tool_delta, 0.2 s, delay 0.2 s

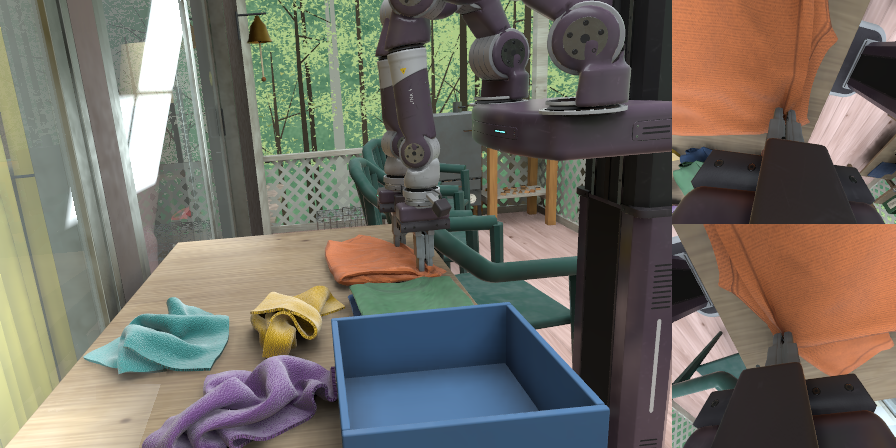R 121 357 1152, -4 100 -1, -100 -4 -4, 3. L 148 352 968, 1 100 0, 100 -1 7, 5. Base. Camera 373, -2 26 97, 100 8 0

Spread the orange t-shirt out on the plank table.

R500502501500500500499 L500498501500500500501 B500500500
